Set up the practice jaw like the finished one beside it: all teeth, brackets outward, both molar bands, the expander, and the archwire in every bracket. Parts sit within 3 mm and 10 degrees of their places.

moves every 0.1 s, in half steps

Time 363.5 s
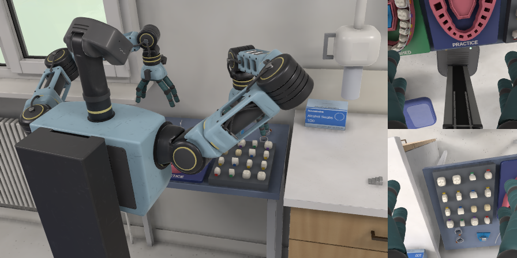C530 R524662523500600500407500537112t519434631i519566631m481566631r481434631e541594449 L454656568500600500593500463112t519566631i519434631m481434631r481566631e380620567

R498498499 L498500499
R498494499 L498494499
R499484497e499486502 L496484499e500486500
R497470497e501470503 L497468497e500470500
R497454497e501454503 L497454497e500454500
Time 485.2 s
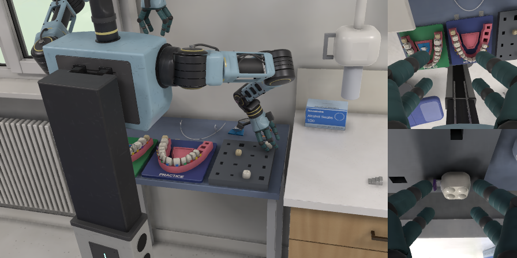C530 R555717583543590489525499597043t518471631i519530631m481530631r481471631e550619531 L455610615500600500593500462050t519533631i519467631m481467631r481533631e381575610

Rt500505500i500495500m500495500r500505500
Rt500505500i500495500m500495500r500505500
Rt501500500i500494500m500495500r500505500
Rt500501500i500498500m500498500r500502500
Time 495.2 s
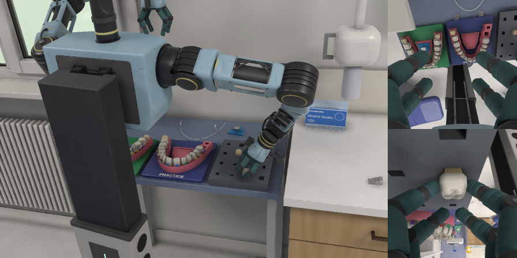C530 R524713541446583514476500403024t519481630i519521631m481509628r481491628e554610482 L455610615500600500593500462050t519533631i519467631m481467631r481533631e381576610

R466422534500466500500t500505499i500490497m500499500r500501500
R443436560500442500500t500507498i500488496m500500501r500500501
R423460586500418500500t500509497i500486495m500497499r500503499
R406482608500400500500t500510496i500483494m500495497r500505497e503608651
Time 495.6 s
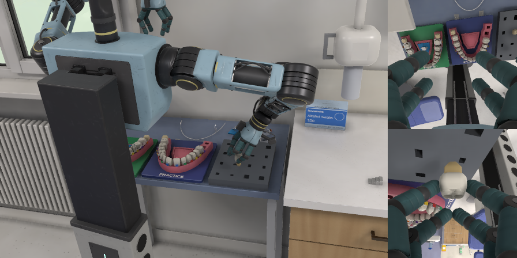C530 R516703549444583499503501400024t519481631i519521631m481507628r481493628e555614487 L455609614500600500593500462050t519533631i519467631m481467631r481533631e381576610

R397492619500388500500t500509497i500486495m500497498r500503498
R393496624500384500500t500510497i500484495m500496498r500504498
R391496624501382498500t500511496i500481493m500494497r500506497
R397500615501392498500t500512496i500479492m500492496r500508496
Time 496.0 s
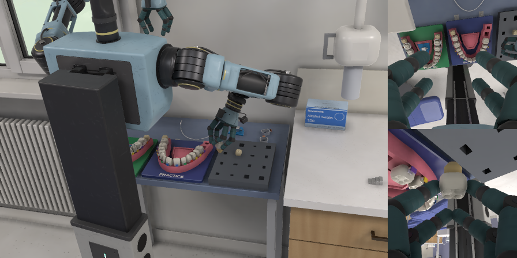C530 R500702568456583465563501422024t519481630i519521631m481506627r481493627e550631520 L455610615500600500593500462050t519533631i519467631m481467631r481533631e381576610

R410510597501408498500t500513496i500478492m500491496r500509496
R432518573503430499500
R456522543502456501500
R477520521502476501500
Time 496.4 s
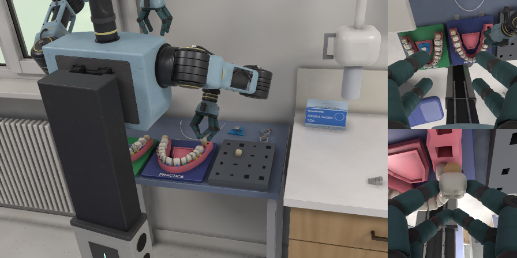C530 R489704582476583449590500457023t519481631i519520631m481506627r481494627e534636544 L454610615500600500593500462050t519533631i519467631m481467631r481533631e381576610

hold
Rt500511496i500482493m500495497r500505497
Rt500507498i500488496m500501500r500499500
Rt500505499i500491498m500503501r500497501
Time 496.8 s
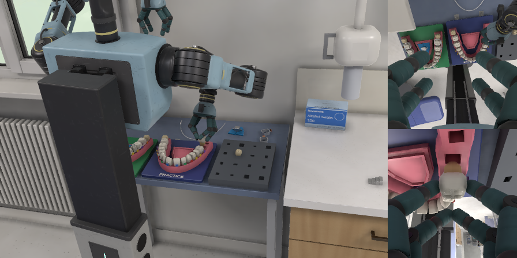C530 R488706583478583449592501461024t519481631i519521631m481507627r481493627e532637546 L455610615500600500593500462050t519533631i519467631m481467631r481533631e381576610

Rm500502501r500498501
Rt500506498i500490497
hold
hold
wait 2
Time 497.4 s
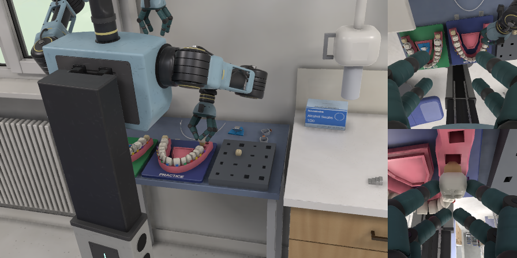C530 R488706583477583449592501461024t519481631i519521631m481508628r481491628e532637546 L455610615500600500593500462050t519533631i519467631m481467631r481533631e381576610

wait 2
R499502497501500498500
R499506497
R499514497
R499524497
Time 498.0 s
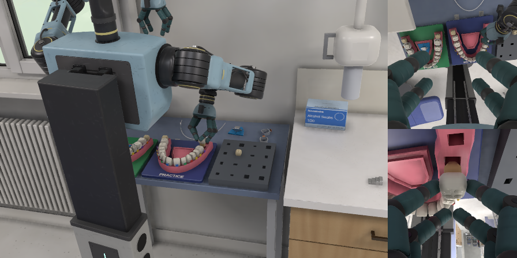C530 R488708583478583449592500461024t519481631i519521631m481508628r481491628e532637546 L455610615500600500593500462050t519533631i519467631m481467631r481533631e381576610

R500530500498502499500
R500532500
R498526499
R499518497
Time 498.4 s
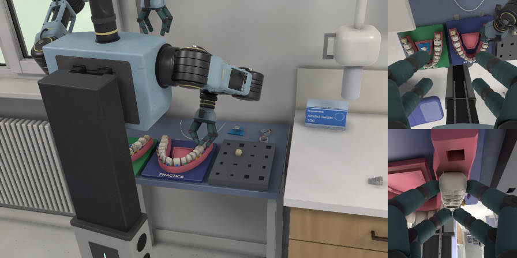C530 R488713583478583448592500460024t519481631i519521631m481508628r481491628e530639546 L455610615500600500593500462050t519533631i519467631m481467631r481533631e381576610

R499508497503500499500
hold
hold
R499500497
hold
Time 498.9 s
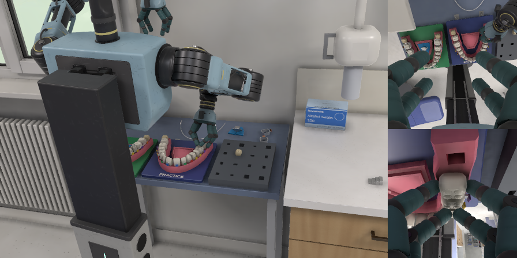C530 R488713583478583449592500460024t519480631i519521631m481508628r481491628e529639546 L454610615500600500593500462050t519533631i519467631m481467631r481533631e381576610

hold
Rt500503500i500495499
R499502497t500499500i500499500
Rt500498500i500502500m500502500r500498500
R499496497t500496500i500504500m500505500r500495500
R499482497t500490500i500511500m500517502r500483502
R501464496500502500500t500487500i500514500m500523503r500475503
R508450495500512500500t500491500i500508500r500481502
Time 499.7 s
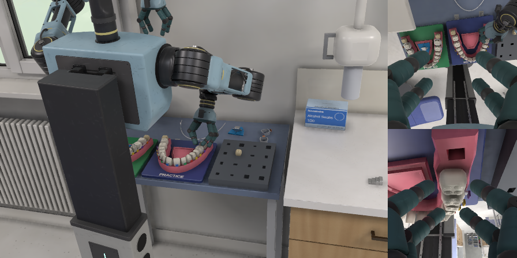C530 R488711583478583449592500460043t519471631i519530631m481520630r481479630e530639546 L455610615500600500593500462050t519533631i519467631m481467631r481533631e381576610

R521444491500528500500r500488501
R544456485499556502500
R566476478499584502500m500503500
R587494473499608502500
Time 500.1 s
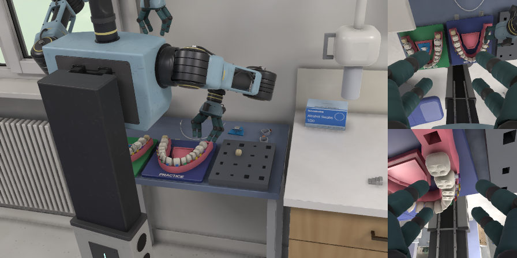C530 R493704582465583457578500437050t519467631i519533631m481532631r481468631e540636537 L454610615500600500593500462050t519533631i519467631m481467631r481533631e381576610

R599504469497624501500
R606512467497632501500
R606518469500628500500
R591520474500610500500
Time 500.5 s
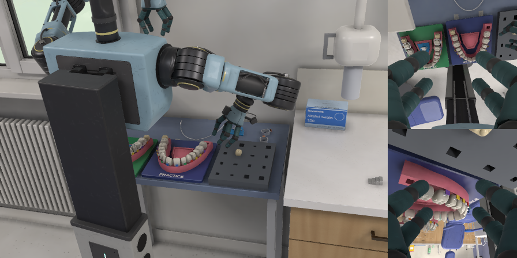C530 R509706578445583490517500402050t519467631i519533631m481533631r481467631e552631513 L455610615500600500593500462050t519533631i519467631m481467631r481533631e381576610

R572520480500588500500
R547514488500558500500
R526510493500532500500
hold
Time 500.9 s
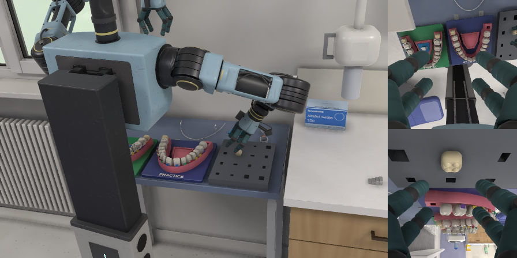C530 R519709576445583512477500403050t519467631i519533631m481533631r481467631e554627501 L455610615500600500593500462050t519533631i519467631m481467631r481533631e381576610

hold
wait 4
R496498500
hold
hold
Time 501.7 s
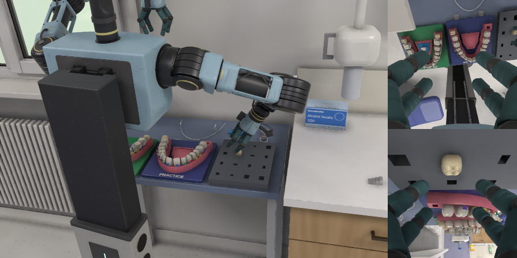C530 R520709576445583514476500403050t519467631i519533631m481533631r481467631e554627501 L455610615500600500593500462050t519533631i519467631m481467631r481533631e381576610

R496498499
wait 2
R496504499501502498500t500505500i500495500m500495500r500505500
R496510499
R498524499t500505500i500495500
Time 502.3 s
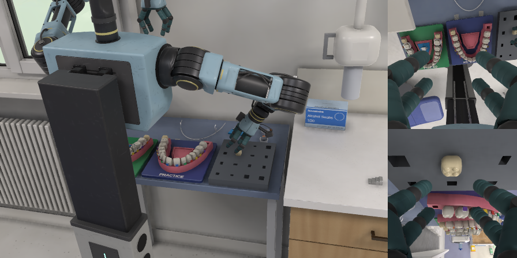C530 R519710576446583514475500403043t519471631i519530631m481530631r481471631e554627501 L455610615500600500593500462050t519533631i519467631m481467631r481533631e381576610

R499536497t500505500i500495500m500495500r500505500
R499536497t500505500i500495500m500495500r500504500
R499528497t500505500i500495500m500495500r500505500
Rt500505500i500495500m500495500r500504500
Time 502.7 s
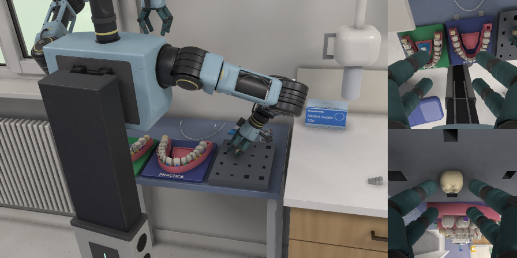C530 R520716576446583514475500403032t519476631i519525631m481524631r481475631e553630502 L455610615500600500593500462050t519533631i519467631m481467631r481533631e381576610

R498506499t500505500i500494500m500495500r500504500
Rt500505500i500494500m500495500r500504500
Rt500505500i500495500m500495500r500504500
Rt500505500i500494500m500495500r500504500
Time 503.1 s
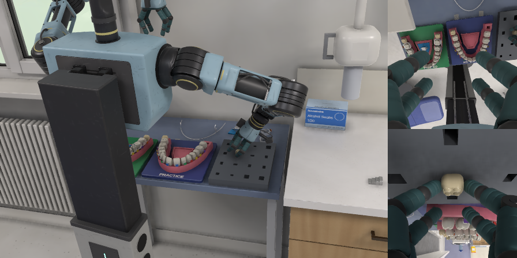C530 R520716576446583514475500403022t519482631i519520631m481519631r481480631e553630502 L455610615500600500593500462050t519533631i519467631m481467631r481533631e381576610

Rt500500499i500499500m500495500r500504500
Rt500499499m500495500r500504500
R496500499m500495500r500504500
R496498499m500495500r500504500
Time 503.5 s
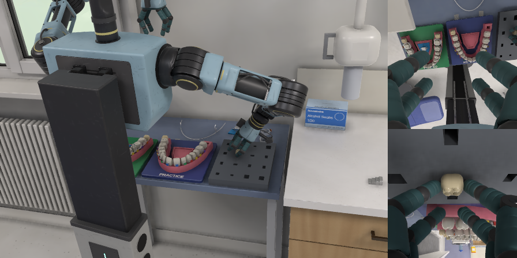C530 R520716576446583514475500403023t519480631i519519632m481514631r481484631e553630502 L455610615500600500593500462050t519533631i519467631m481467631r481533631e381576610

R496492499t500499500r500504500
R496474499500498500500r500501500
R496448500500496500500t500504499i500491497m500494497r500506498
R485430505500482500500t500510497i500483493m500486493r500513494e509476505
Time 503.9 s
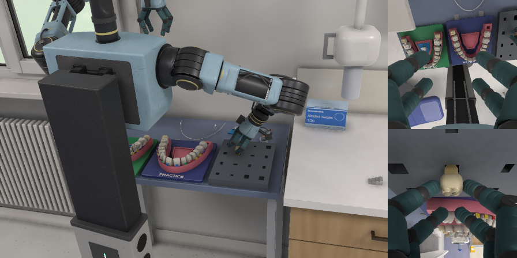C530 R519711576446583513476500403021t519480630i519517631m481509630r481488630e553629501 L455610615500600500593500462050t519533631i519467631m481467631r481533631e381576610

R470424512500462500500t500514495i500477490m500481490r500519491e506484530
R451438522500432500500i500480491m500485492
R432460532500404500500t500513495i500480492m500488494r500513494
R418480542500382500500
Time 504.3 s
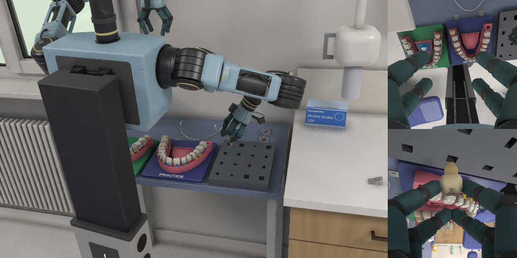C530 R511702579445583492516501401018t519482630i519516630m481504628r481493628e553628510 L455610615500600500593500462050t519533631i519467631m481467631r481533631e381576610

R410492547500370500500
R410496547500366500500
R412498546501370498500
R425506540501388498500
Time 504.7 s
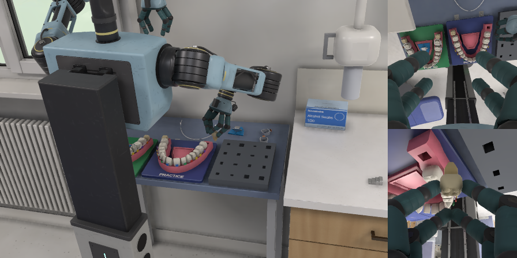C530 R498702586465583457578501438018t519482630i519516631m481504628r481493628e541634537 L455610615500600500593500462050t519533631i519467631m481467631r481533631e381576610

R441516531501412498500
R461522519501440498500
R477518510501466498500
R490514503
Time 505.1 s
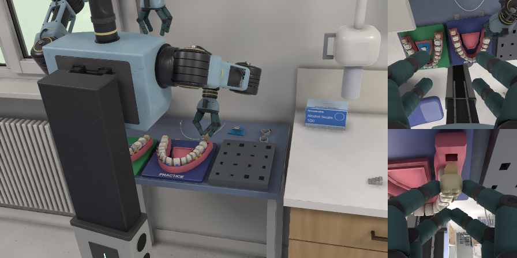C530 R492705590482583447595500468018t519482630i519516631m481504628r481493628e528636550 L454610615500600500593500462050t519533631i519467631m481467631r481533631e381576610

hold
R499502497502498501500
R499500497
hold
hold
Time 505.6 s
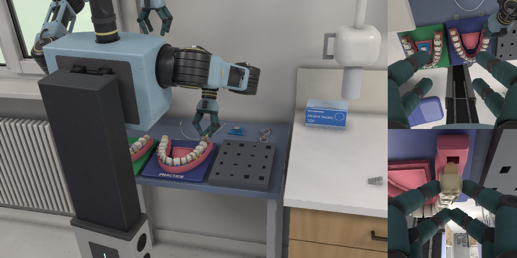C530 R492706590483583447595500469018t519482630i519516631m481504628r481493628e527636551 L455610615500600500593500462050t519533631i519467631m481467631r481533631e381576610

hold
hold
R501498496
hold
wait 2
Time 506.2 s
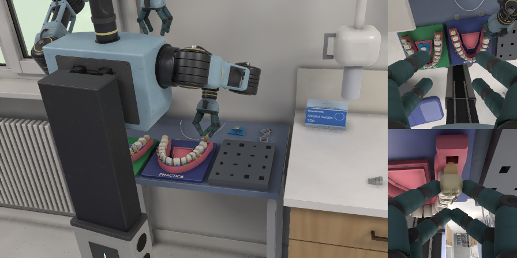C530 R492706590483583448595500469018t519482630i519516631m481504628r481493628e528636550 L455610615500600500593500462050t519533631i519467631m481467631r481533631e381576610

R501502498498502499500
R501506498496504499500
R500516496494504498500
R500526496496504499500
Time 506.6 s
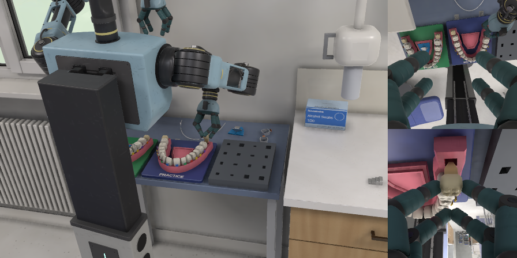C530 R492707590482582446595499467018t519482630i519516631m481504628r481493628e527636551 L455610615500600500593500462050t519533631i519467631m481467631r481533631e381576610

R499532497
R501532498
R501526498
R499516497
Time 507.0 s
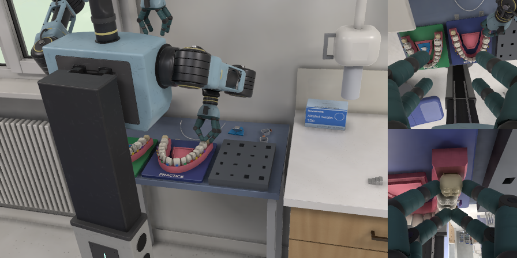C530 R492713590482582446594499466018t519482630i519516631m481504628r481493628e524638552 L454610615500600500593500462050t519533631i519467631m481467631r481533631e381576610

R499508497
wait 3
R499502497t500506498i500489496m500494497r500506497
Rt500499500i500499500m500499500r500499500
Rt500498500i500502500m500502500r500498500
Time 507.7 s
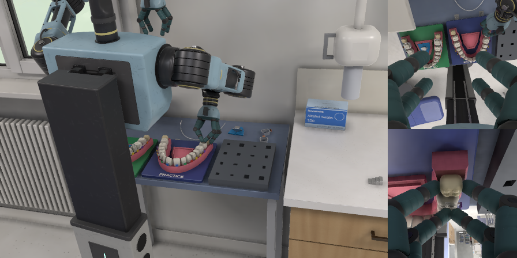C530 R492713590482582446594499466021t518480630i519517631m481505628r481492629e523639552 L454610615500600500593500462050t519533631i519467631m481467631r481533631e381576610

R499498497t500496500i500504500m500504500r500496500
R499484497t500489500i500511500m500517501r500484501
R501466498500502500500t500476501i500524500m500531503r500466502
R509450504500512500500t500480501m500532503r500468502
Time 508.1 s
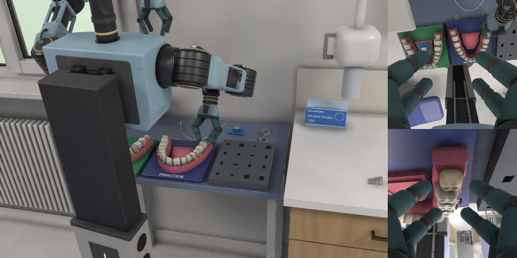C530 R492711590481582446594499466050t518465631i519531631m481524631r481473631e525638551 L455610615500600500593500462050t519533631i519467631m481467631r481533631e381576610

R522446508500528500500t500488500r500478501
R547460522500554500500t500497500m500513500
R568476534503582499500r500497500
R591490547503608499500
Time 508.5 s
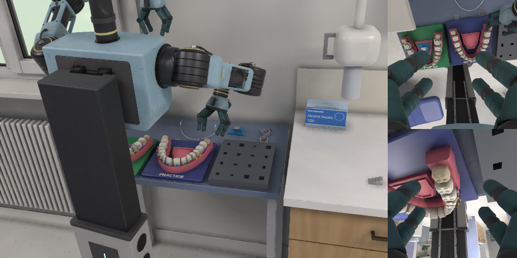C530 R500705594466583456578499437068t518458631i519542631m481541631r481458631e531635548 L454610615500600500593500462050t519533631i519467631m481467631r481533631e381576610

R607496557503624497500m500502500
R616500561503634497500
R619500564501638496500
R623506566502640494500
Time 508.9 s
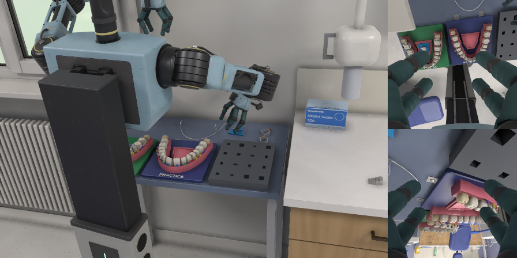C530 R518705605446584491514499401068t518458631i519542631m481542631r481458631e540635538 L455610615500600500593500462050t519533631i519467631m481467631r481533631e381576610

R625512566502642494500
R627526567502642494500
R627538565500640496500
R619548560500628496500
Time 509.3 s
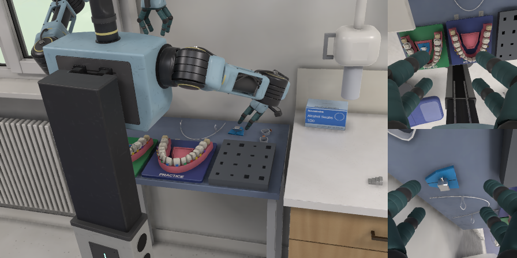C530 R539709617458585531439498421069t518458631i519542631m481542631r481458631e544635531 L455610615500600500593500462050t519533631i519467631m481467631r481533631e381576610

R604552552500612496500
R575544539501586496500
R550534525501558496500
R525522514501532496500
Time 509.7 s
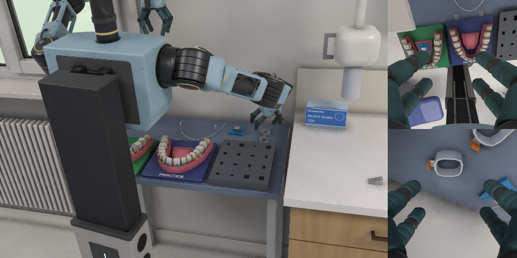C530 R552716624477586546410499456069t518458631i519542631m481542631r481458631e542637532 L455610615500600500593500462050t519533631i519467631m481467631r481533631e381576610

hold
hold
hold
hold
hold
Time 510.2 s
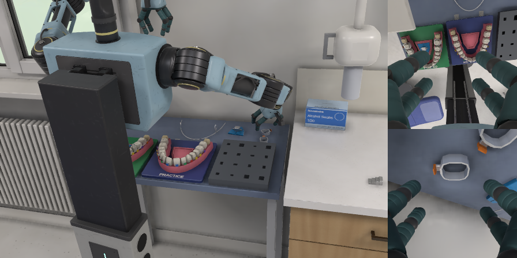C530 R553718625479586547408500460069t518458631i519542631m481542631r481458631e541638533 L455610615500600500593500462050t519533631i519467631m481467631r481533631e381576610

hold
R494496498
hold
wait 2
R498502499500502500500t500505500i500495500m500495500r500505500
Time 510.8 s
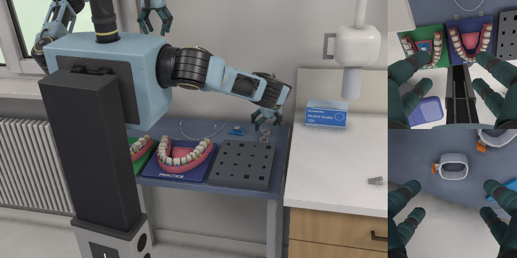C530 R553717625479586547408500460069t518458631i519542631m481542631r481458631e541638533 L455610615500600500593500462050t519533631i519467631m481467631r481533631e381576610

R498508499500504500500
R499520497500506500500t500505500i500495500r500505500
R499528497t500505500i500495500m500495500r500505500
R499528497t500505500i500495500m500495500r500505500
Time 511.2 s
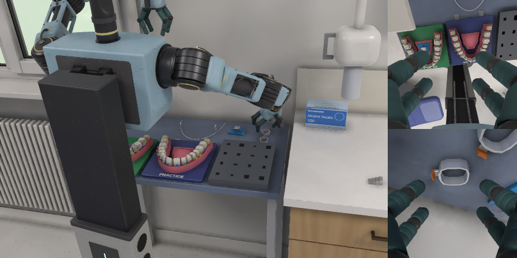C530 R553720625480586547408500462059t518463631i519538631m481538631r481462631e540639534 L455610615500600500593500462050t519533631i519467631m481467631r481533631e381576610

R499520497501502498500t500505500i500495500m500495500r500505500
R498512499t500505500i500495500m500495500r500505500
Rt500505500i500495500m500495500r500505500
Rt500505500i500495500m500495500r500505500
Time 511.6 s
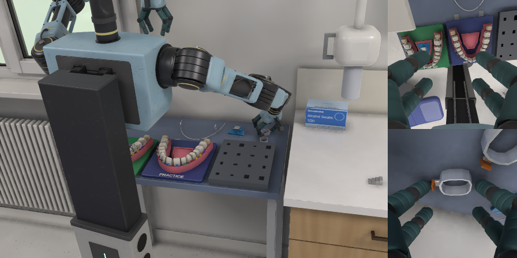C530 R554723625481586548407500463047t518469631i519532631m481532631r481468631e538641535 L455610615500600500593500462050t519533631i519467631m481467631r481533631e381576610

Rt500505500i500495500m500495500r500505500
Rt500505500i500495500m500495500r500505500
Rt500505500i500495500m500494500r500505500
Rt500501500i500498500m500497500r500503500
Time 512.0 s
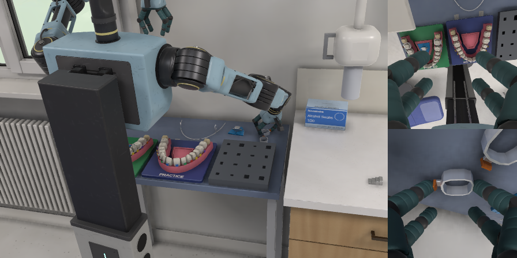C530 R554723625481586548407500463040t518473631i519529631m481527631r481473631e538641535 L455610615500600500593500462050t519533631i519467631m481467631r481533631e381576610

Rt500506498i500490498m500491498r500508498
Rt500511496i500481495m500484495r500515495
R497494497t500515495i500476493m500480493r500519493
R493482495500492500500t500513496m500485494
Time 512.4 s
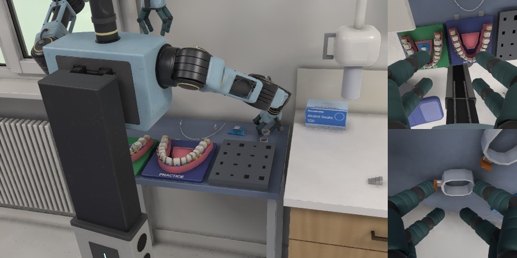C530 R553723625481586548407500463037t518475630i519528631m481513628r481486628e538641535 L455610615500600500593500462050t519533631i519467631m481467631r481533631e381576610

R488466491500478500500t500511498i500481495m500497499r500504499
R476452485500454500500t500507499i500487497m500507503r500493503
R464442478500428500500
R451436471500400500500i500486496m500505502r500495502
